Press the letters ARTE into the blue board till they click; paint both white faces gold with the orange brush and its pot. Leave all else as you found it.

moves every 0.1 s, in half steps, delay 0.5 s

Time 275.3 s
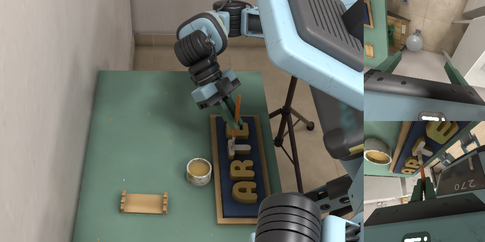C547 R538724447551569449570501571009e538713543 L532675314500600500503500400110e604645303

R476502479500500500500
hold
R500502504
R508502518
R511500522
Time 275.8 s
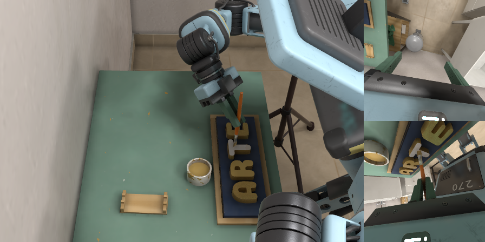C547 R540724449552569450570500572009e539713544 L532675315500600500503500400110e604645303

R508502516
R498502502
R490502494
R486502490
R492502494
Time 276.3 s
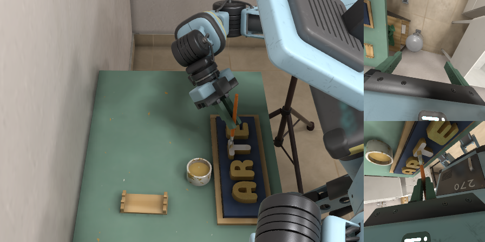C547 R537724449552569449570500572009e538713543 L532676314500600500503500400110e604645303

R502502502
R510502510
R512500514
R508502508
R498502498
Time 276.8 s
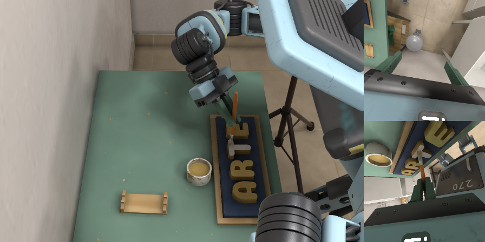C547 R537724450552569450570500572009e538713544 L532675314500600500503500400110e604645303

R490502490
R486502488
hold
R502502502
R508500508
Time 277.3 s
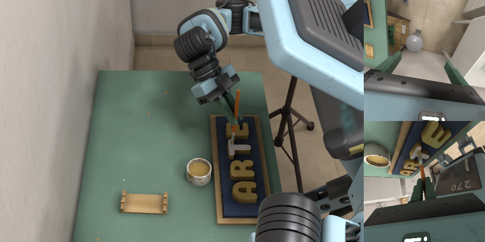C547 R538724452552569449570500572009e540713546 L532675314500600500503500400110e604645303

R512500512
R508502508
R498502498
R490502492
R486502488
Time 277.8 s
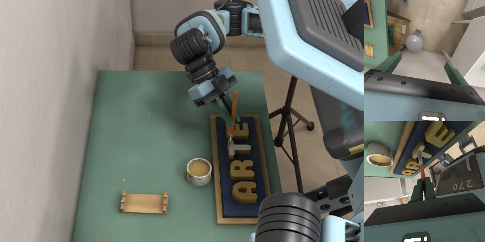C547 R537724450552569449570500572009e539713545 L532676314500600500503500400110e604645303

R492502494
R502502504
R510502510
R512502514
hold
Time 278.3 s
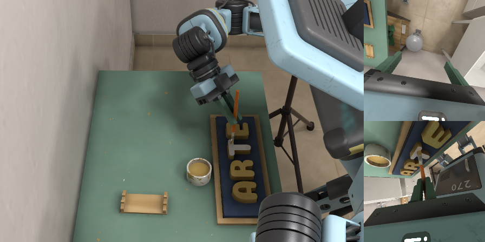C547 R538724451552569450570500572009e539713545 L532675314500600500503500400110e604645303

R498502498
R490502490
R488502488
hold
R502502504
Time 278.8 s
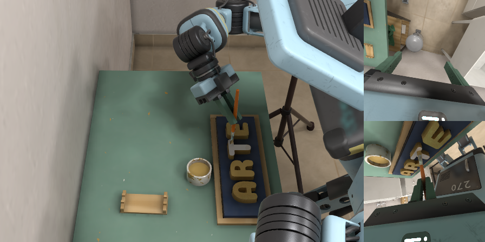C547 R538724453552569449570500572009e540713547 L532675314500600500503500400110e604645303

R508502510
R512502514
hold
R496502496
R490502490
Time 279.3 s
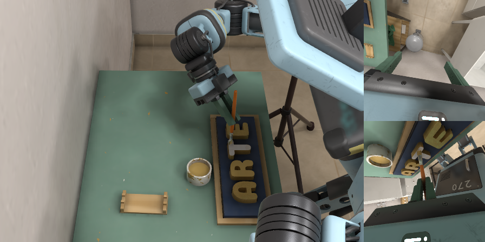C547 R537724451552569450570500572009e539713545 L532675314500600500503500400110e604645303

R488502488
hold
R502502502
R508502508
R510502512
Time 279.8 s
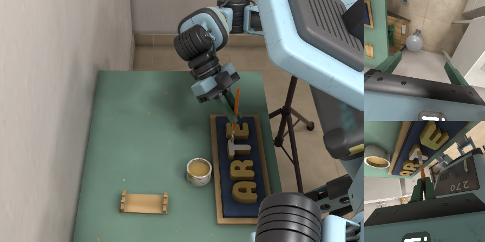C547 R538724453552569449570500572009e540713547 L532675314500600500503500400110e604645303

R506502508
R498502500
R492502492
R488502488
hold
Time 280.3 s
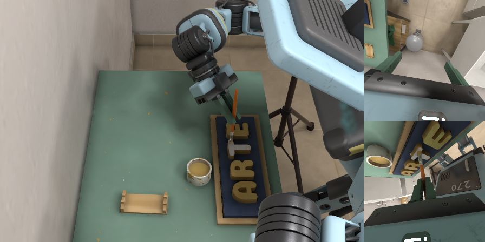C547 R537724452552569449570500572009e540713546 L532676314500600500503500400110e604645303

R500502502
R506502510
R510502512
R508502508
R500502500
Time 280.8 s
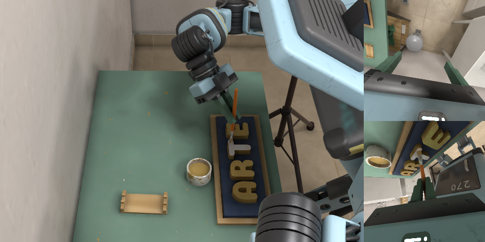C547 R537724452552569450570500572009e540713546 L532675314500600500503500400110e604645303

R494502494
R490502492
R492502492
hold
R498502498
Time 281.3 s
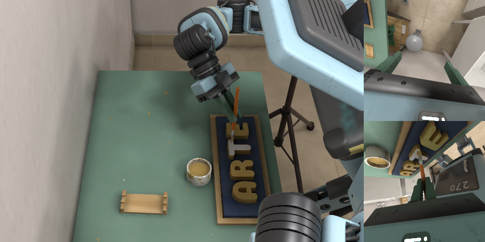C547 R538724454552569449570501572009e541713547 L532675314500600500503500400110e604645303

hold
hold
R498498498
R498498496
R500496486
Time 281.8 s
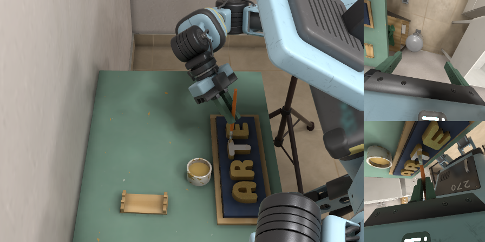C547 R537724452552569450570500572009e540713546 L532675314500600500503500400110e604645303

R503494476
R503494468
R503498464
R501502468
R501504478
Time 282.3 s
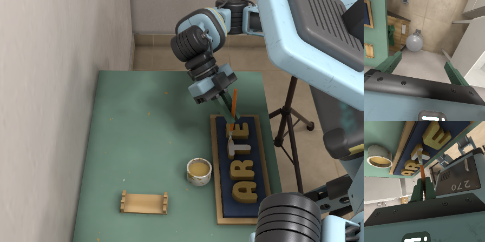C547 R537724452552569450570500572009e539713545 L532675314500600500503500400110e604645303

R502504488
R500504496
hold
hold
hold
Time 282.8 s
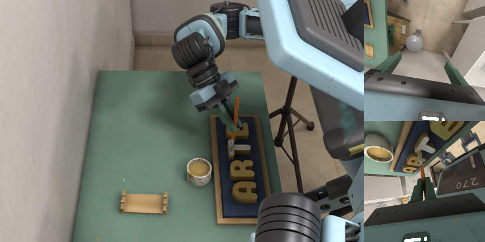C547 R537723443552569450570500572009e535713538 L532675314500600500503500400110e604645303

hold
R502502502
R500502500
R498502498
hold
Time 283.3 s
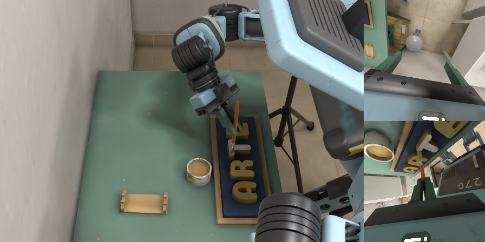C547 R537724442552569450570500572009e535713538 L532675314500600500503500400110e604645303

R502502502
R506502508
R508502510
R506502506500500500500
R498502498
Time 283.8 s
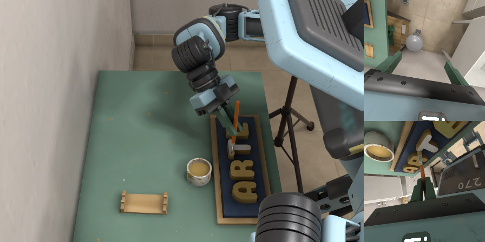C547 R537724442552569450570500572009e535713538 L532675314500600500503500400110e604645303

R492502494
R490502492
hold
R502502502
R506502508
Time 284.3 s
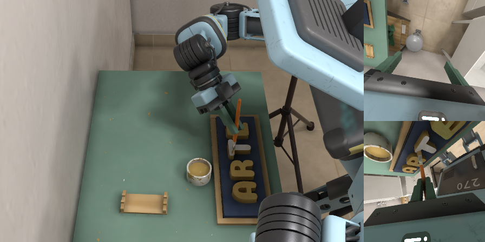C547 R538724444551569449570501571009e536714540 L532675314500600500503500400110e604645303

R510502512
hold
R498502498
R492502492
R488502490
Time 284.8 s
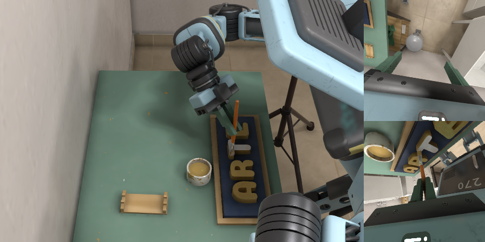C547 R537724443552569449570500572009e535713539 L532676314500600500503500400110e604645303

hold
R502502502
R508502510
R512502514
hold
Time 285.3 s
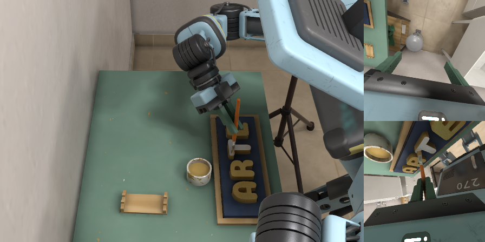C547 R538724444552569449570500572009e536713539 L532675314500600500503500400110e604645303

R496502496
R490502490
R488502488
hold
R502502502
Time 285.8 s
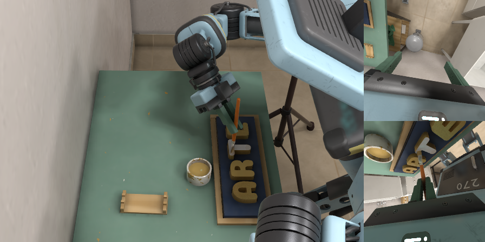C547 R538724445551569449570501571009e536714541 L532675314500600500503500400110e604645303

R508502508
R512502512
R508502508
R498502500
R490502494
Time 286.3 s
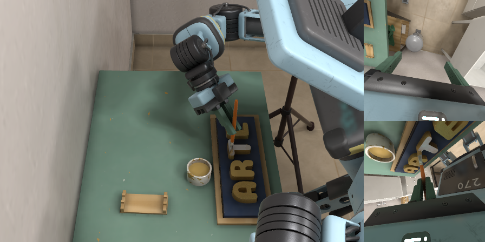C547 R537724443552569449570500572009e535713539 L532675314500600500503500400110e604645303

R488502490
hold
R500502502
R506502508
R510502510
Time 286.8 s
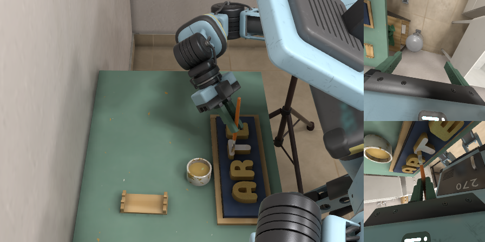C547 R538724445552569449570500572009e536714540 L532675314500600500503500400110e604645303

R510502508
hold
hold
hold
R496494498
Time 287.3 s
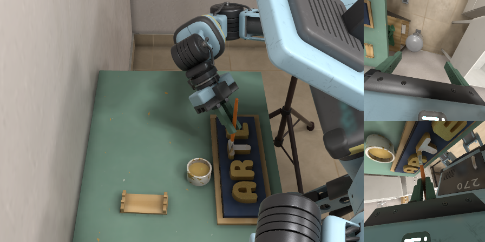C547 R537724444552569449570501571009e536714540 L532676314500600500503500400110e604645303

R488488494
R474482481
R459480471
R441484459
R431490452
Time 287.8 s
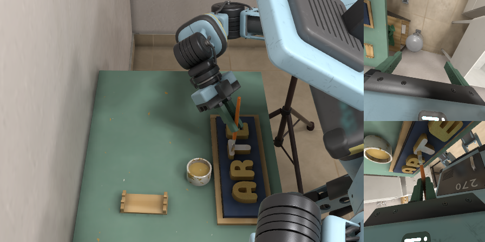C547 R538724445551569449570501571009e537714541 L532675314500600500503500400110e604645303

R435500454500500500500
R445512463
R463524475
R480530486
R492534494
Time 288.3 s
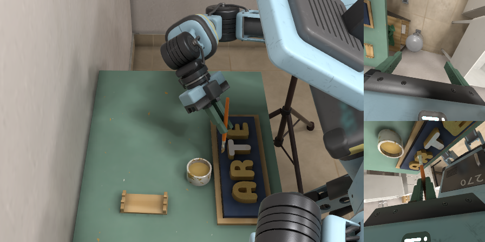C547 R527720438552569449570500572009e529710529 L532675314500600500503500400110e604645303

R498532498
R500524500
R500516500
hold
R502498502
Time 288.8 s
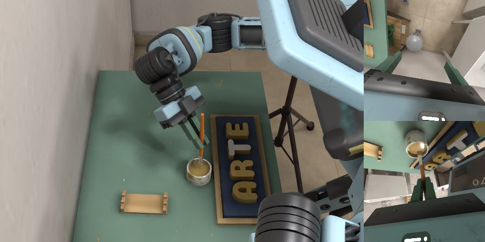C547 R517724431552569449570500572009e527710521 L532675314500600500503500400110e604645303

R500490502
R500484500
R502476500
R504470502
R518470510
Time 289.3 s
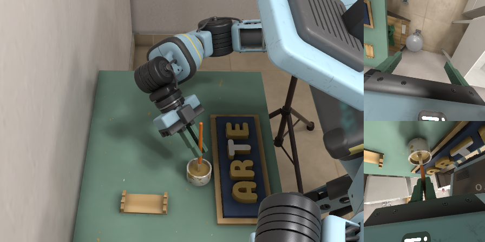C547 R516729430552569449570500572009e528713521 L532675314500600500503500400110e604645303

R534472519
R555476531
R571482540
R581492546
R585502546
